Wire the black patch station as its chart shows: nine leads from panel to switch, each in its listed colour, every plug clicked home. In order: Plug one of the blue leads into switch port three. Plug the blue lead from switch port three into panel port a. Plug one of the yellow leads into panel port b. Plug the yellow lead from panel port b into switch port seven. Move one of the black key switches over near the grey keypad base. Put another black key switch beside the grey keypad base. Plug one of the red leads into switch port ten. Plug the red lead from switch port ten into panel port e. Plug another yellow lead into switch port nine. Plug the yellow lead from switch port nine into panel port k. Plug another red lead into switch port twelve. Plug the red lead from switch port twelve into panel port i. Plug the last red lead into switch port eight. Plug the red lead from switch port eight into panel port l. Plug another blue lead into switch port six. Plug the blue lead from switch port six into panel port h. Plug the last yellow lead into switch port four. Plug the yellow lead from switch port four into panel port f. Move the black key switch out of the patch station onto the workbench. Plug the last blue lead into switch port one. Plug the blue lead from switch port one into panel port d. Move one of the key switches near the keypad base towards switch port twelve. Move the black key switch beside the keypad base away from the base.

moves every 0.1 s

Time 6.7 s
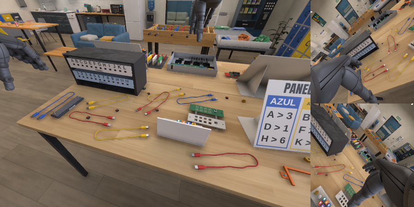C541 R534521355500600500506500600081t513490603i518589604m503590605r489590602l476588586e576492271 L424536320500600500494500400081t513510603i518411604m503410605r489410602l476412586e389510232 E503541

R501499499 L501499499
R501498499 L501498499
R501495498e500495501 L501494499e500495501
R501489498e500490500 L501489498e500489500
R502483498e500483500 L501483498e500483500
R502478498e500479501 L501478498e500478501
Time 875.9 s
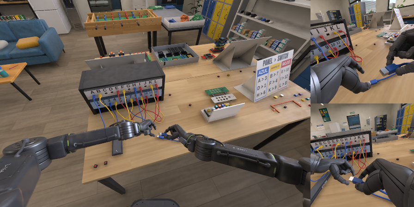C549 R517639323425566509512499599004t513526604i514548605m505538552r491535547l482535542e613594265 L501650334551585490482500402017t512481605i513440606m506463562r491466555l482467550e408596282 E500548

L493530513500504499500e507501505
L495523510500503499500e507501504
L497514505e505501503
hold
hold
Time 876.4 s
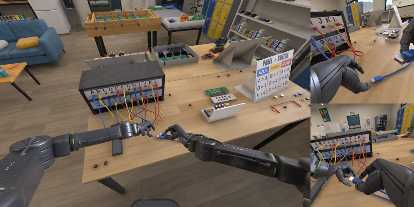C549 R517639323425566509512499599004t513526604i514548605m505538552r491535547l482535542e613594265 L500659337552585488478500402017t512481605i513440606m506463562r491466555l482467550e410596284 E500548

hold
Rt502511497r500501500 L508506499500502500500
L517513498500505500500
L524519497500506500500
L524521496501506500500
L518520496
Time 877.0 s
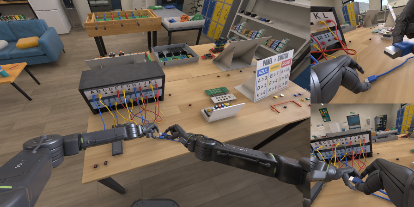C549 R517639323425566509512499599004t514526604i514548605m505538552r491536547l482535542e613594265 L506664336551585485472500404017t512481605i513440606m506463562r491466555l482467550e416599286 E500548

L510517497501502500500
hold
L501504498
hold
Lt500495500i500506500
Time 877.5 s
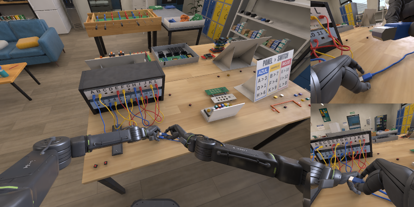C549 R517639323425566509512499599004t514526604i514548605m505538552r491536547l482535542e613594265 L509669336551585485470500404017t512481605i513440606m506463562r491466555l482467550e420602286 E500548

Lt500493500i500508500
Lt500493500i500508500
Lt500495500i501508500
Lt500495500i501508500
Lt500495500i501508499
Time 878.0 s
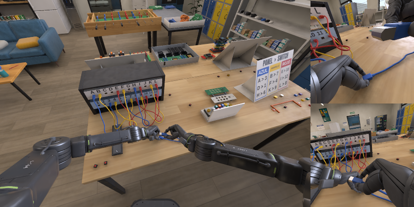C549 R516639323425566509512499599004t514526604i514548605m505538552r491536547l482535542e613594265 L509669336551585485471500404005t512474605i513450607m506463562r491466555l482467550e420602286 E500548

Lt500494498i501508497
L499500499t501487495i502514494m500500498r500500498l500500498
Lt502482493i503518492m500500497l501500498
Li503517493r500500497
Lt502481494i503517493m500500497l501499498
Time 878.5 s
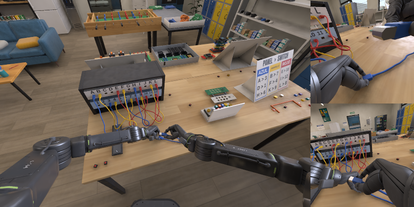C549 R516639323425566509512499599004t514526604i514548605m505538552r491536547l482535542e613594265 L509669336551585485471500404003t512473604i513452606m506463559r491466553l482467548e420602286 E500548

Lt502482494r500500498
Lm500500497r500500498l500500498
hold
Lm500500497r500500498l500500498
hold
R500499499 L500499499m500500498r500500498l500499498
R502498500 L499496499
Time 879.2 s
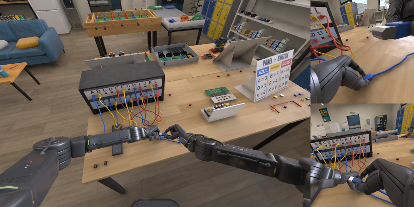C549 R517639323425566509512499599004t514526604i514548605m505538552r491536547l482535542e613594265 L509669336551585485471500404003t512473605i513452606m506463554r492466549l482466544e420602286 E500548

R506496501 L499493499t503482494m500499498r500499498
R510493502i501490497 L497488499
R513491503 L496483499
R518488506500502500500 L493475499500498500500
R521485508500503500500 L490469499500497500500e483486502
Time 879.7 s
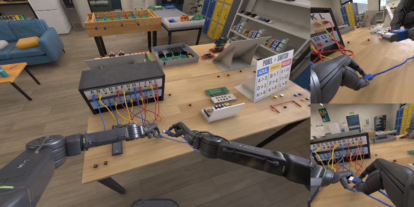C549 R522635325425566510513499599004t514527604i514549606m505538552r491536547l482535542e616590264 L507662336551585485472500404004t513473605i513452606m506462553r492466548l482466544e417599286 E500548

R523482509500505500500 L488463499500496500500
R523479510500505500500 L487460499500495500500
R522476512500507500500 L485456500499494499500
R522472513500508500500e510478499 L484453501499493498500
R521468514500510500500 L482450503499492497500
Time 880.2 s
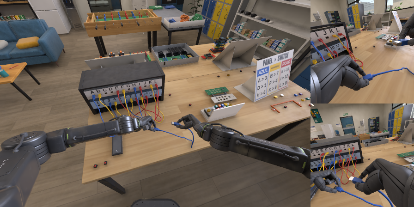C549 R532625331427566517522500597004t514527604i514549606m505538552r491536547l482535542e621582262 L501643336553584490481500402004t513473605i513452606m506462553r492466548l482466543e408592286 E500548

R521465516500511499500 L482448504499491497500
R519465516500511499500 L482447505500491497500e480477498
R518465516500510499500 L483448504500491496500e482476499
R518468514500509499500 L484450504500492497500e485477499
R517470512500509500500 L487453503500493497500e488480499
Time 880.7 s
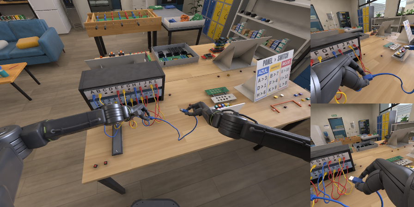C549 R541611339431567528537500593004t514527604i514549606m505538552r491536547l482535542e624573262 L494621339558581497494500400004t513473605i513452606m506462553r492466548l482466543e399583284 E500548

R516474511500508500500 L489457502500494498500
R515477510500507500500 L490461501500494498500
R515480509500506499500 L492464501500495498500
R514481508500505499500t500510497i502489496 L492465501500495498500
R514482508500505499500 L493467501500495498500
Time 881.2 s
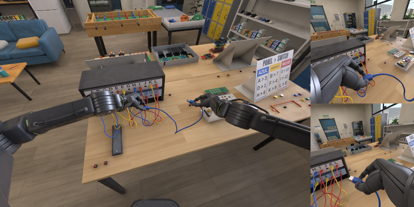C549 R548601343434567534546500589004t514527604i514549606m505538552r491536547l482535542e626569261 L490604340560580502503500400004t513473605i513452606m506462553r492466548l482466543e395576284 E500548

R513483507500504500500 L494469500500496499500
R512486506500504500500 L495471500500496499500
R510488505 L497474500500497499500
R507492503501502500500 L498482500500498499500
hold
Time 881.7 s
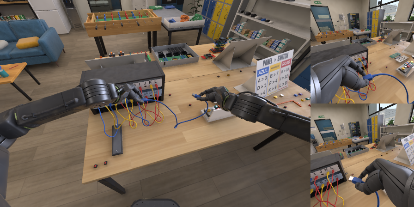C549 R553596346436567537550500586004t514527604i515549606m505538552r491536547l482535542e627566261 L488594341561579505508500400004t513473605i513452606m506462553r492466548l482466543e394572285 E500548

hold
hold
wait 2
B500502501
B500508503
B499516505
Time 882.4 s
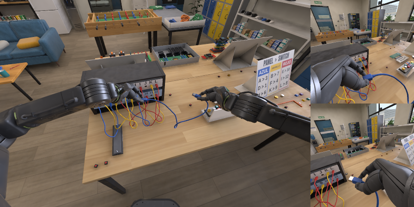C549 R553596346436567538550500586004t514527604i515549606m505538552r491536547l482535542e626566260 L488593341561579505508500400004t513473605i513452606m506462553r492466548l482466543e393571285 E500548

B499524507
B499531510
B498538513
B497545515
B497551516
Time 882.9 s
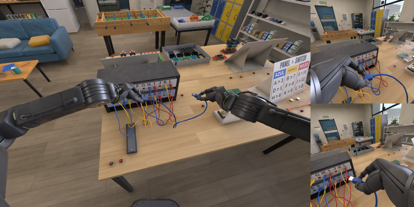C549 R552596346436567538550500586004t514527604i515549606m505538552r491536547l482535542e626566260 L488593341561579505508500400004t513473605i513452606m506462553r492466548l482466544e393571284 E500548

B497556518
B497560520
B497563521
B496566522
B496568522
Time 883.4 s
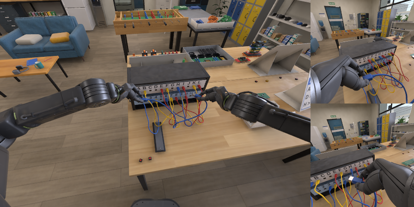C549 R553596346436567538550500586004t514527604i515549606m505538552r491536547l482535542e627566260 L488593341561579505508500400004t513473605i513452606m506462553r492466548l482466544e394571284 E500548

B496568522
B496568522
B496567522
B496565522
B496561521
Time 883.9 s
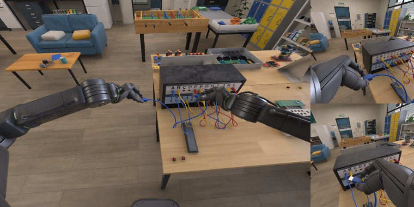C549 R553596346436567538550499586004t514527604i515549606m505538552r491536547l482535542e627566260 L489593341562579505508500400004t513473605i513452606m506462553r492466548l482466544e395571285 E500548

Lt504482493r500499499l500499499 B497558519
B498553517
B498548516
B498541514
B498535511
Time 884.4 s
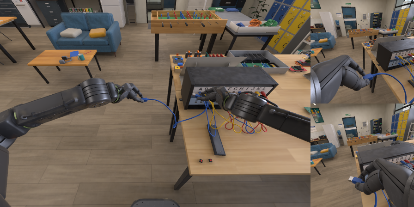C549 R553596346436567538550499586004t514527604i515549606m505538552r491536547l482535542e628566260 L489593341562579505508500400003t514473604i513452606m506462553r492465547l482465543e395571285 E500548

B498527509
B499520507
B500512504
R503500499
Lt501482494r500499500
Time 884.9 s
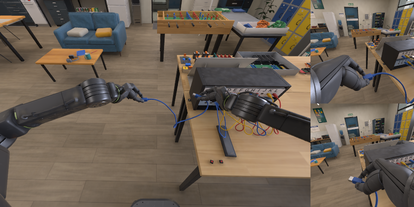C549 R553596346436567538551499586004t514527604i515549606m505538552r491536547l482535542e628566260 L489593341562579505508500400003t514473604i513452606m506462553r492465547l482465543e396571285 E500548

Rt502510497
hold
hold
hold
hold
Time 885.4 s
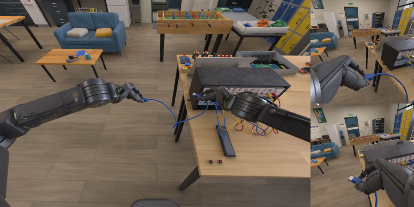C549 R553596346436567538550499586004t515527604i515549606m505538552r491536547l482535542e627566260 L488593341561579505508500400003t513473605i513452606m506462553r492464547l482465543e394571285 E500548

hold
hold
hold
Re499505500
Re498511499
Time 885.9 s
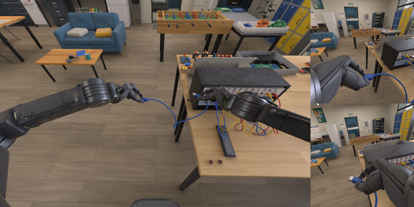C549 R553596346436567538550499586004t515527604i515549606m505538552r491536547l482535542e627566260 L488593341561579505508500400003t513473605i513452606m506462553r492464547l482465543e394571285 E500548

Re496519498
Re496521497
Re494524497
Re492527497
R500504503500504500500e489532500 L500502499
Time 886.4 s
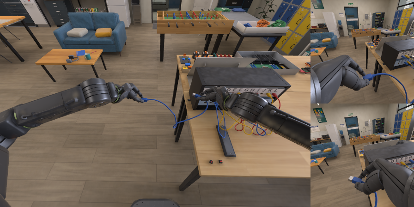C549 R553596346436567538550500586004t515527604i515549606m505538552r491536547l482535542e625575259 L488593341561579505508500400003t513473605i513452606m506462553r492464547l482465543e394571285 E500548

R502514512500512500500 L503507501
R504524520499520499500 L505511503
R505529525499523499500 L506514504500501501500
R506531525499524499500 L507515504
R506532522499524499500 L507515504
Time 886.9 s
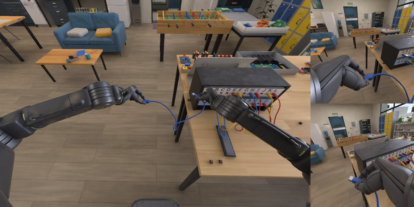C549 R555606355448568551570501571004t515527604i515549606m505538552r491536547l482535542e616591264 L491598342561579504507500400003t513473605i513452606m506462553r492464547l482465543e397574286 E500548

R506532519499523498500 L508515503
R507532517499522498500 L508514504
R507531515499521498500e473520515 L508514504500501500500
R507530513499519499500e471522510 L508514504
R507528511499517499500e449545495 L508514504500501501500
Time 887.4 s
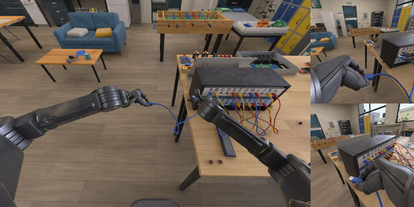C549 R560620363468570564589500545004t515527604i515549606m505538552r491536547l482535542e603602270 L494605345561579504506500400003t513473605i513452606m506462553r492464547l482465543e400578288 E500548

R510532508498517499500e436554486 L508514504
R513537505496519498500t500510497i501488495e437546486 L509514504
R513540504496519498500e448529494 L510514504
R512539505497518498500e453519498 L511514504500501500500
R512536506497515499500e457514500 L511514505
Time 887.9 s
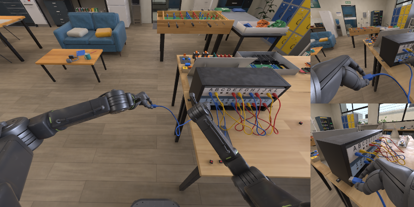C549 R565636367486574566598501520004t514526604i514548605m505538552r491536547l482535542e580619266 L499611347560580503505500400003t513473605i513452606m506462553r492464547l482465543e405581290 E500548

R512533506498513499500e465509503 L511515505500501501500
R512528506499511499500 L512515505
R511523507500509499500 L513514504
R511520508500507500500 L513514505
R511517508500506500500 L513514505501501501500
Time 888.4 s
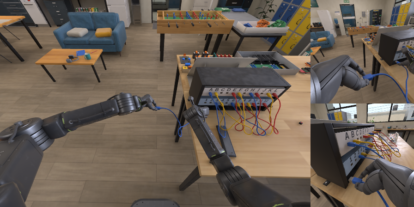C549 R571649370498575566600500504004t514526604i514548605m505538552r491536547l482535542e570621268 L504618350559580502504500400003t513473605i513452606m506462553r492464547l482465543e410585292 E500548

R511514509500504500500 L513515505
R509511508500503500500e502493512 L513514505
R506507505
hold
L501500499
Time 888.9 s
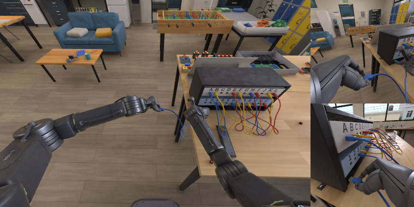C549 R574653373500575566600500499004t514526604i514548605m505538552r491536547l482535542e569619271 L508623352559581502503500400003t513473605i513452606m506462553r492464547l482465543e415588293 E500548

hold
hold
R501499499
R506498500502499500500
R512497501504499500500
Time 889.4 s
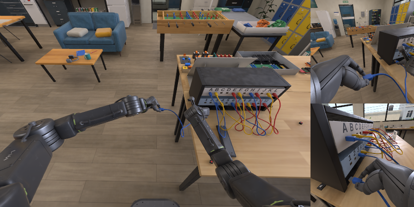C549 R575653374500575566600500500004t514526604i514548605m505538552r491536547l482535542e570619271 L508623352559581502503500400003t513473605i513452606m506462553r492464547l482465543e415588293 E500548

R517496502505498500500
R519495503505498500500
R520494503504499500500
R520494503t499511497i501490496
R518494502
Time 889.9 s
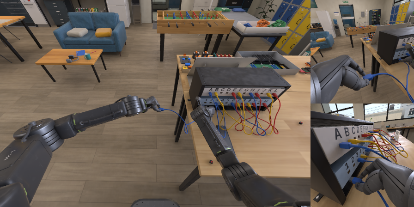C549 R583651375499571571600500501004t514526604i514548605m505538552r491536547l482535542e575618270 L508623352559581502503500400003t513473605i513452606m506462553r492464547l482465543e415588293 E500548

R514494502501500500500
hold
R504497500
hold
hold
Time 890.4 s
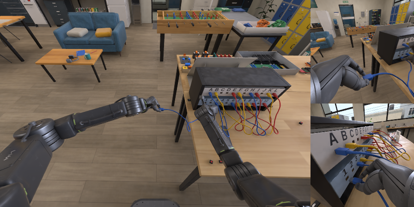C549 R587650376499570571600500501004t513526604i514548605m505538552r491536547l482535542e576618270 L508623352559581502503500400003t513473605i513452606m506462553r492464547l482465543e415588293 E500548

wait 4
R499499499501501500500
R499499499503501500500
hold
hold
hold
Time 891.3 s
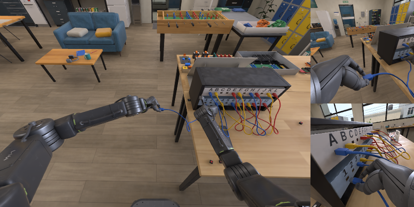C549 R586650376500569573600500500004t513526604i514548605m505538552r491536547l482535542e576618270 L508623352559581502503500400003t513473605i513452606m506462553r492464547l482465543e415588293 E500548

hold
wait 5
R501500501500501500500
R501500503500502500500
R501500505t502511496
R500500505
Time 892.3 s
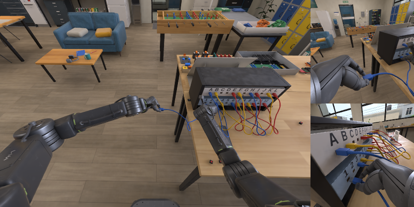C549 R587650378501569573600500499004t513527604i514548605m505538552r491536547l482535542e575618271 L508623352559581502503500400003t513473605i513452606m506462553r492464547l482465543e415588293 E500548

R500500504
R499499503 Lt501482493
R500499502
R500499503
R500499503
